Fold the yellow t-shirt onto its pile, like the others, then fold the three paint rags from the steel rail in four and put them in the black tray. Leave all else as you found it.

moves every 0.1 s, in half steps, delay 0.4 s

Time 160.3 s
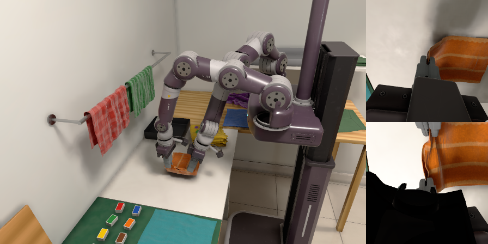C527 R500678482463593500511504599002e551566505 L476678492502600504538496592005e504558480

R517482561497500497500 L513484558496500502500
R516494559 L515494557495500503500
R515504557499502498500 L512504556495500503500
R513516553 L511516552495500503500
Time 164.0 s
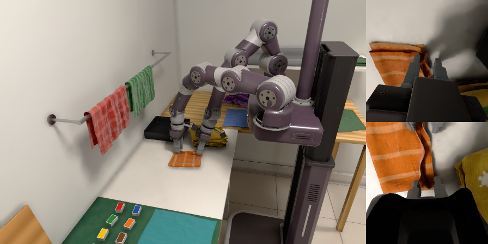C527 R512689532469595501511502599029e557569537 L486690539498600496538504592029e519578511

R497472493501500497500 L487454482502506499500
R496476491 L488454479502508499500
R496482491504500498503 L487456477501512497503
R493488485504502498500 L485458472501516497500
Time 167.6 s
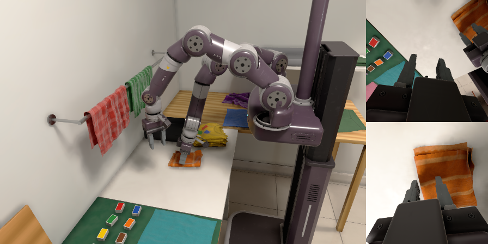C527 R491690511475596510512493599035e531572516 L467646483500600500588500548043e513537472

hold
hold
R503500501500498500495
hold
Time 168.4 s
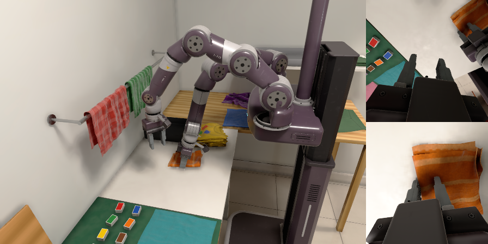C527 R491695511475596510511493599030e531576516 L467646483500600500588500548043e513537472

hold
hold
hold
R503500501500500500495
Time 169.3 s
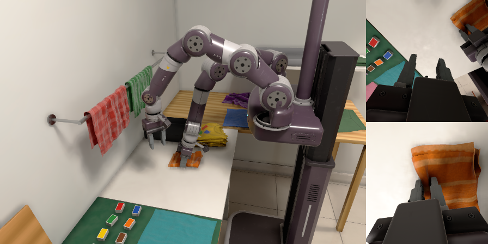C527 R491695511475596510511493599018e531575516 L467646483500600500588500548043e513537472

R503500501500500500500
hold
R503500501500500500494
R503500501500500500494
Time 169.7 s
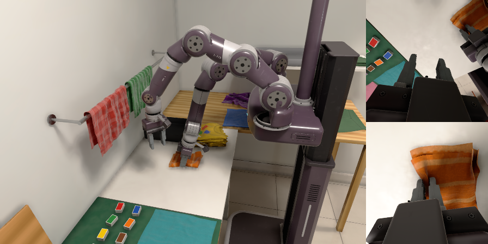C527 R491694511475596509511493599012e531575517 L467646483500600500588500548043e513537472

hold
R503500501
hold
hold
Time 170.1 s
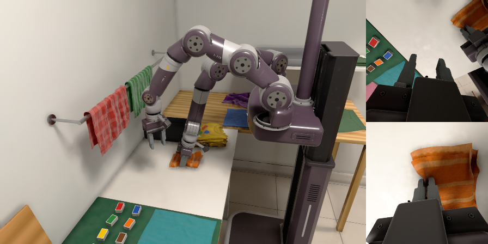C527 R491694511475596510511493599008e531575516 L467646483500600500588500548043e513537472

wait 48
R505488506498500501500
R508474512
R508462516496500502500
R509456520496500500500
R506450523496500500500
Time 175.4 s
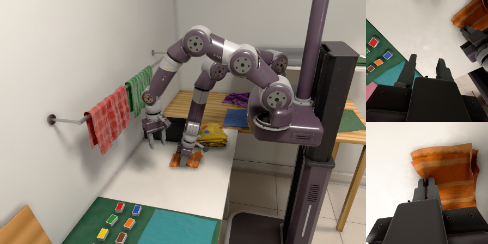C527 R491694511475596509511493599007e531574517 L467646483500600500588500548043e513537472

R506448528496500500500
R505442531496500500500
R503440536496500500500
R499434540496502502500
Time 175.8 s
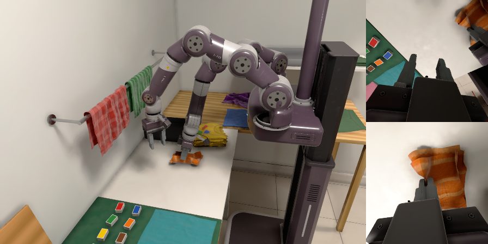C527 R492685515475597506511496599004e532565521 L467646483500600500588500548043e513537472

R496428544498504501500
R486420551500506500500
R479418560500506500500
R474426567499506498500
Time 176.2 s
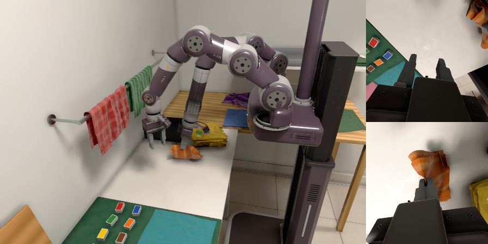C527 R492672522474597503511500599004e534552528 L467646483500600500588500548043e513537472

R470438569499508498500
R465462569500508500500
R460480571498508501500
R457490575498508501500
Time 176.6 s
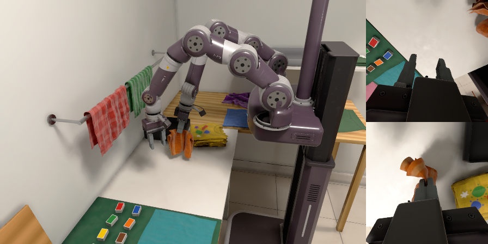C527 R487655535474596504515500599004e535538537 L467646483500600500588500548043e513537472

R454492576498506501500
R455494574496506502500
R457494570496506502500
R464494565498508501500
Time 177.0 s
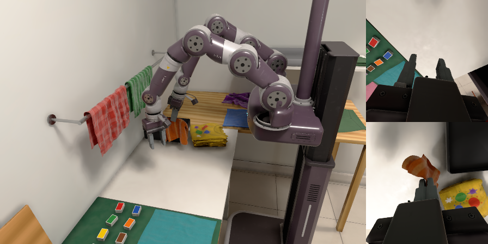C527 R478649550474597504521502598004e535538548 L467646483500600500588500548043e513537472

R471496557499508503500
R477500550497504503500
R482506543495502503500
R488514536493502503500
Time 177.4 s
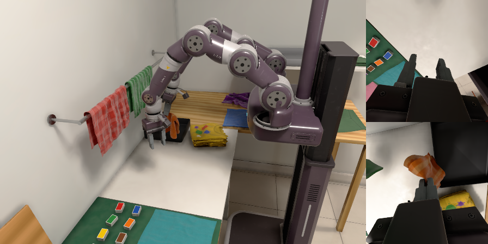C527 R469648565475597502526504596004e532543557 L467646483500600500588500548043e513537472

R490520531493500503500
R495522527495500503500
R497522523495500503500
R499520516
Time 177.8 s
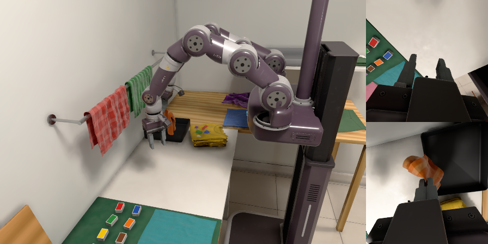C527 R464650575473596499528509596004e531548564 L467646483500600500588500548043e513537472

R500516513496500502500
R502508508
hold
R502498499501500502500
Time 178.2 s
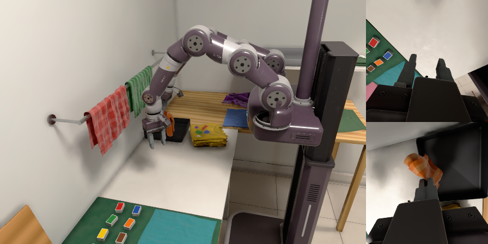C527 R463655580472596495528513595004e530554568 L467646483500600500588500548043e513537472

L502498499
hold
hold
hold
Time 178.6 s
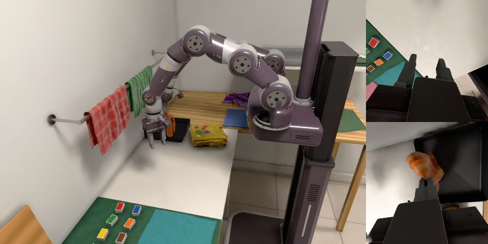C527 R463657581471596494528514595004e530555570 L467646483500600500588500548043e513537472

hold
hold
hold
hold
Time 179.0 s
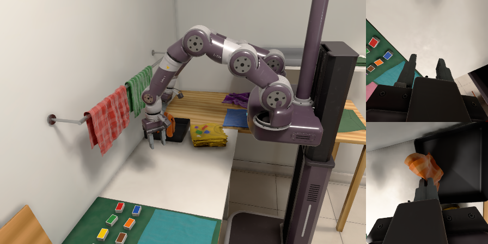C527 R463657581471596494528514595004e530555569 L467646483500600500588500548043e513537472

hold
hold
hold
hold
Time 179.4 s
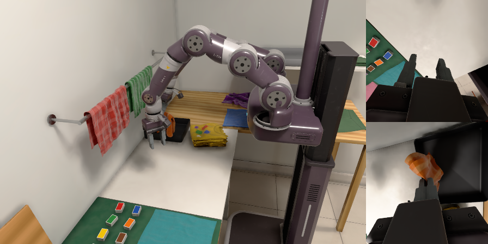C527 R463657581471596494528514595004e530555569 L467646483500600500588500548043e513537472

hold
hold
hold
hold
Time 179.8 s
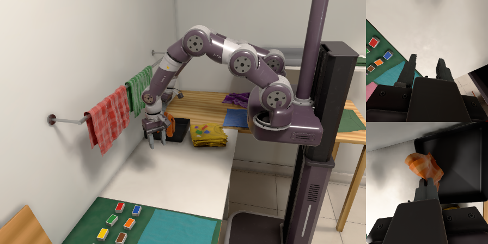C527 R463657581471596494528514595004e530555569 L467646483500600500588500548043e513537472

hold
R503504503
R505514506498500501500
R507520510
R506524513496500502500
R507528515496500502500
R508528516496500502500
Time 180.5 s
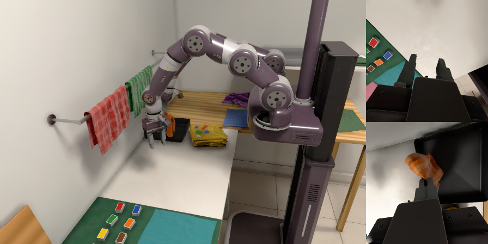C527 R463658581471596494528514595004e529556570 L467646483500600500588500548043e513537472

R508530518496500502500
R507532521496500502500
R508534523496500502500
R510534526496500502500
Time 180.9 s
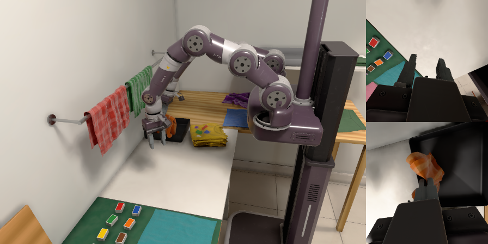C527 R464663584471595492527517595004e529561573 L467646483500600500588500548043e513537472

R513534527496500502500
R513534527496502502500
R511534528496502502500
R509532529496500502500
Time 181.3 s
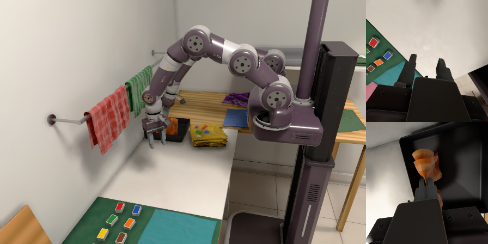C527 R465671589470595489527520594004e529568578 L467646483500600500588500548043e513537472

R511532528
R511530528498500501500
R510528526498500501500
R510526526
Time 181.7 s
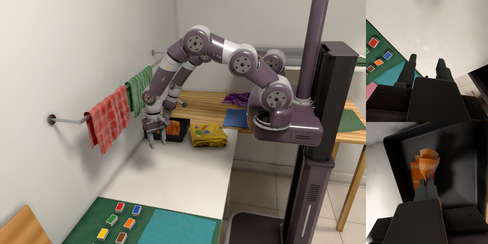C527 R467679595469594486528523593004e530577583 L467646483500600500588500548043e513537472

R511522524498500501500
R509520520
R508516516499500503500
R507512515
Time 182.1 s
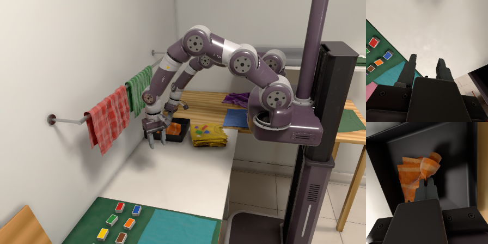C527 R469686602469594484527524593004e532585587 L467646483500600500588500548043e513537472

R506506508
hold
hold
R501498497
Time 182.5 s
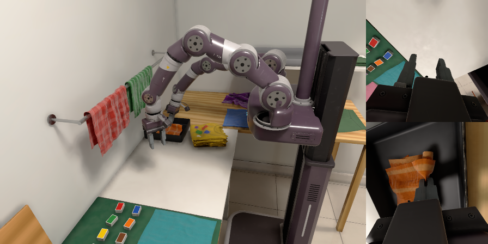C527 R470690606468593483527526593004e534591589 L467646483500600500588500548043e513537472

hold
hold
hold
hold
hold
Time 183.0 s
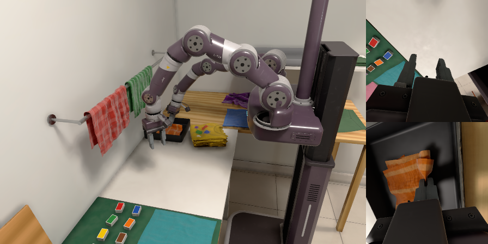C527 R470691607468593483527526593004e534592589 L467646483500600500588500548043e513537472

hold
R503498497
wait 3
R503498501505500497510
R503500501512500497520
R503500503514500496500
R504496505514500496500
R505496506514500496500
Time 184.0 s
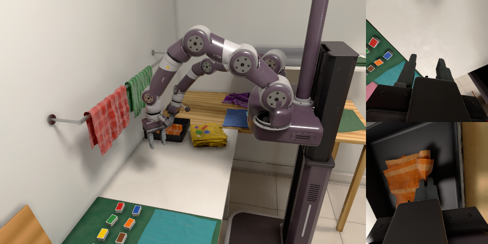C527 R471691607468593484527525593004e534591589 L467646483500600500588500548043e513537472

R504496509514500496500
R504494509512500497500
R505490506510500498500
R503478503510500498500
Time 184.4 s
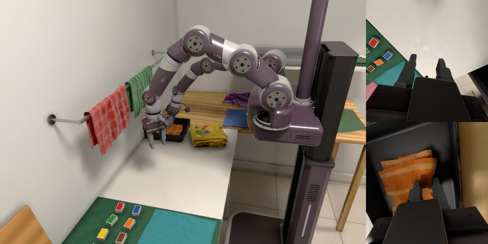C527 R471691608471595493528515595024e533589587 L467646483500600500588500548043e513537472

R504466500510500498503 L502496499
R509458496508496498500 L503490501501502502500
R514454492505492497500 L503484503500504504500
R517450488505488497500 L504480505500506504500
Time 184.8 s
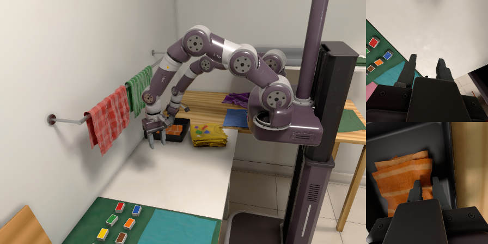C527 R471690610473596501528507596024e532585585 L467646483500600500588500548043e513537472

R518448487505486497500 L503476507501508506500
R519446485505486497500 L502472510502508508500
R519444485508484498500 L502470510502510508500
R520440482508480498503 L502468510500510509500
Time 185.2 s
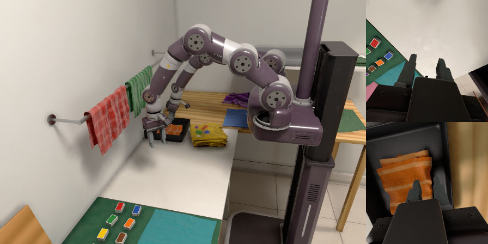C527 R473681609474597505524501597027e531573584 L467644484498600500589502546043e514535472

R520436477506478499504 L502466510500510509500
R520434471506476499500 L500462513500512509500
R518432463508476498500 L500462513502512508500
R518430457507474497500 L498460514502512510500
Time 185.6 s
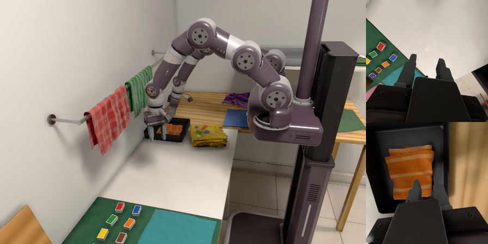C527 R477670606474596508513495599027e533559581 L467638486492600501592506540043e519530473

R516428453505474497500 L497458512501514511500
R514426449506472499500 L498456514501514511500
R512426448508472498503 L497456517501514513500
R508426446508472498500 L496456515501514513500
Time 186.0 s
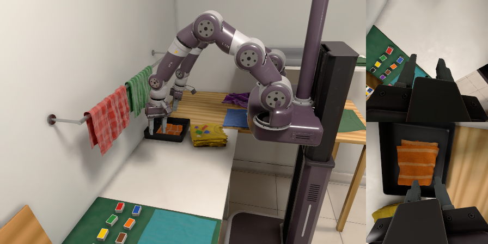C527 R481656599473596509495490599031e537544576 L467631489486599502594513532043e524525473

R504426447508472498500 L494454516501514513503
R499428450508472498500 L492454517501516511500
R496430453508472498500 L492454517501516511500
R492430458508472498500 L490454518500514513500
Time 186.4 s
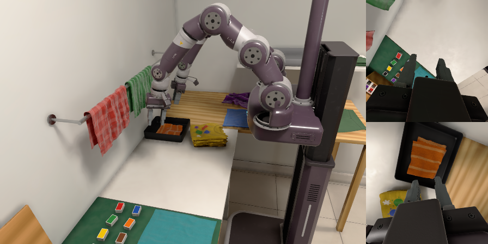C527 R483640588472596509475484596034e543531567 L466621492477597505595521522043e530519473

R490432463509474500504 L490454516501514517500
R486434469512474508500 L490452516500514520500
R483436473517476512500 L488452517499512522500
R484438474519478513500 L487454519497512523500
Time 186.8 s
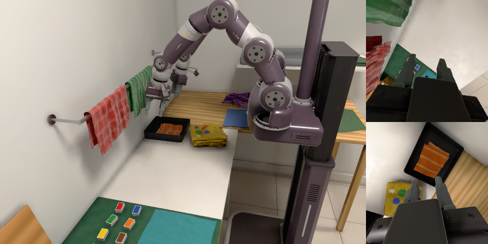C527 R483625578471595509456478587034e550522560 L464612496470595508595529511046e535516472

R483440477520478515500 L486456517497512523500
R481442478518478516500 L484456518498512521500
R481444478518478516503 L484458518498510521500
R481446478518480516500 L482458519498510521500
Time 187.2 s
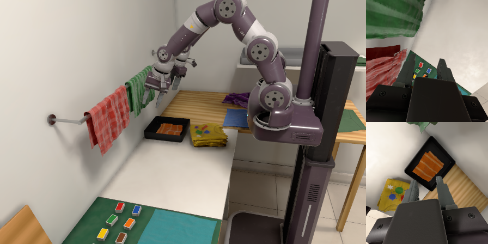C527 R479611572463592513443466575038e556516554 L461602500457589511590543502046e541512472

R481450478517480514500 L484460518498510521500
R480450481517480514500 L483460516498510521500
R479452483517480514500 L485464516499510518500
R478454486517482514500 L485466516499508516500
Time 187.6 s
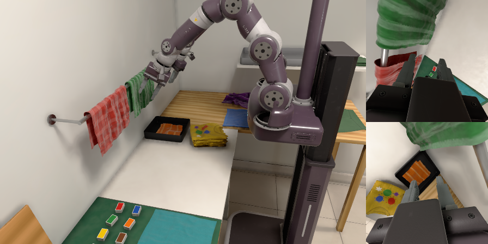C527 R475599567451585519436450558041e562511551 L457593504444582514582557494046e544510471

R477458484517482512504 L484468514499508516500
R478460486517482512500 L486470513500508515500
R478462490515484513500 L487474510500506513500
R478464490514484511500 L491478509499506512500
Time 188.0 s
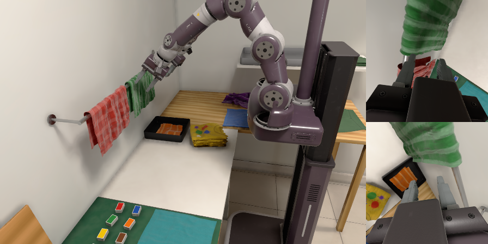C527 R470589563439576522435436541041e566509548 L453585507435574517573567487046e546509471

R479468492513486509500 L492480510500506509500
R487480495508492507500 L496488506
L500494500501500502500
hold
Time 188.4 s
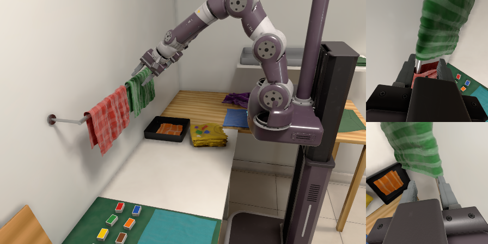C527 R465581560430568522437427525045e567509548 L450579510428567520565574483046e547510471

hold
hold
L503498501
R503498501
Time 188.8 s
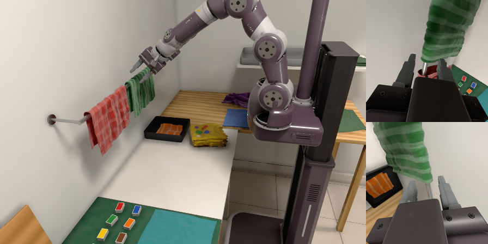C527 R462577559426564522438423518045e567509547 L449577511427565522562576482046e547510471

hold
R503498501
hold
hold
R500502500499500498500 L500502500
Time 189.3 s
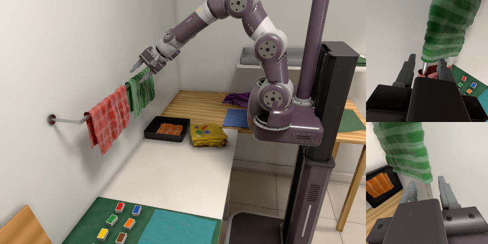C527 R462577560426564522438423518045e567509547 L449577511427565522562576482046e547510471

R496504502 L496504500499500498500
R491508504498500496500 L490508502498500496500
R486510504499500494500 L486512504497500495500
R485516505498500492500 L482516504497500495500
R483518506497500493500 L480518505498500492500
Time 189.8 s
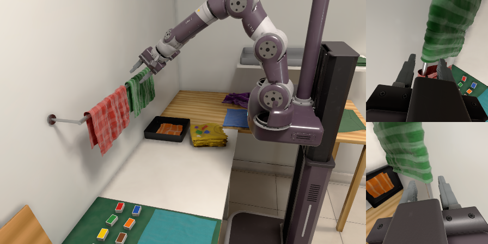C527 R462578560427565521438424519045e566509548 L448578511427565522562576482046e546510472

R481520507497500495500 L480518505499500494500
R480520505498500496497 L480518505498500496497
R483518506 L480520505
R483518506 L483518506499500498500
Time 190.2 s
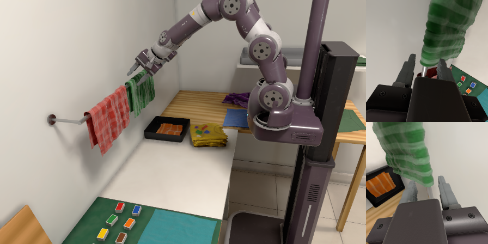C527 R458582561431569520434428520045e561512548 L444582512431569520566572481046e541512474

R486516504 L487514506
R490510502500500500500 L491510504
L496504502501500502500
hold
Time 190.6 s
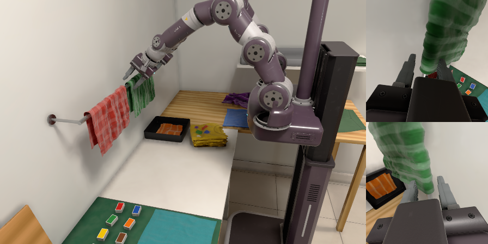C527 R453586562432571520432429520042e556516549 L439586513432571520568570480046e536515476

L504498498
R502498499500500500496 L504498498500500500496
hold
R502498499500500500496 L503498501500500500495
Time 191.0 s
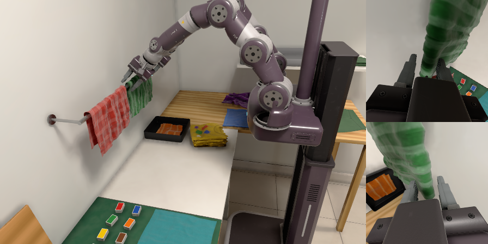C527 R452588563432571520432430520042e554517549 L438588514432571520568571480043e534517477

R503498501500500500496 L503498501
hold
hold
R504498498501500502496 L502498499500500500496
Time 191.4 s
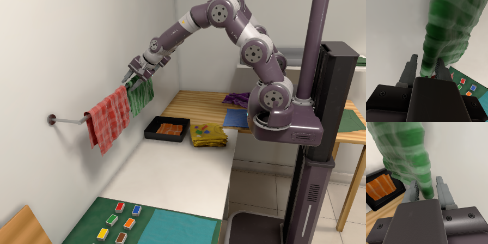C527 R452588563432571520432430520038e554517549 L438588514432571520568570480034e534517477

hold
R502498499500500500496 L502498499500500500496
R502498499
R502498499500500500496 L504498500500500500496
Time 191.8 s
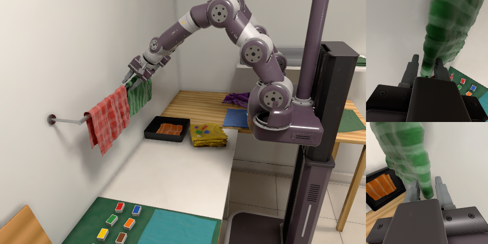C527 R452588563432571520432429520030e554517549 L438588514432571520568570480030e534517477

hold
R504498498500500500496 L502498499501500502496
L502498499
R502498499500500500496 L502496499500500500496
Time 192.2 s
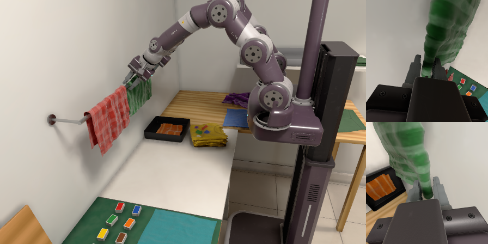C527 R452588563432571520432429520022e554517549 L438588514433571520568570480022e534517477

hold
R501498502501500502496 L500496500500500500496
hold
R500498500500500500496 L500496500499500503496
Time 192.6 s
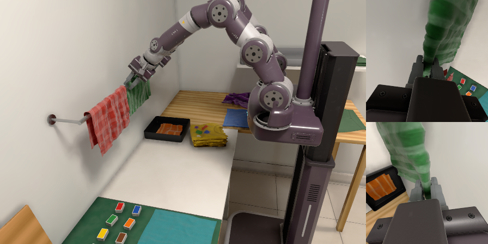C527 R452588563433571520432430520017e554517549 L438588514432571520568570480017e534517476

hold
hold
hold
hold
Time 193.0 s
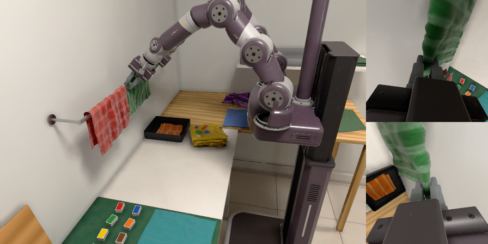C527 R452588563432571520432430520017e554517549 L438588514432571520568570480017e534517477

hold
R503496501
R504494500 L503494501
R506494499 L504492500
R506492499 L506492499
R508490498 L508490498500502500505
R510490498 L508488498
R508490498 L508488498501500502500
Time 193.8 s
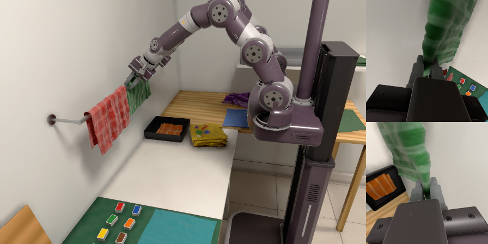C527 R452588563433571520432430520017e554517549 L438588514432571519568570480017e534517476

R508490498
R508490498 L506490499
R507492497 L508490498
R507492497 L508488498
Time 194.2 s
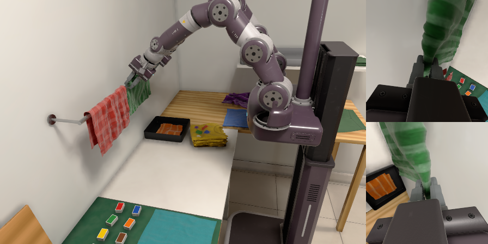C527 R453587562433571520432430520017e555516549 L439587514433571520568570480017e535516476

R508490498 L508488498
R508490498 L508490498
R506492499499500503505 L505490497
R506494499 L505492497
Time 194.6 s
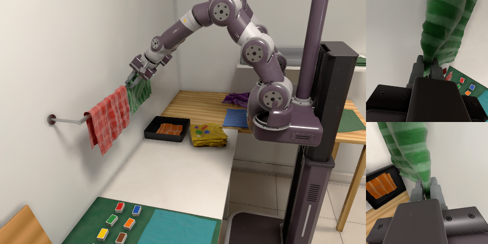C527 R454586562433571520432430520017e556515549 L440586513432571520568570480017e536515476

R504496500500500500505 L504492498500500500505
R504498500 L502496499500500500505
R505496497500500500497 L505498497
R505496497 L506500499500500500505
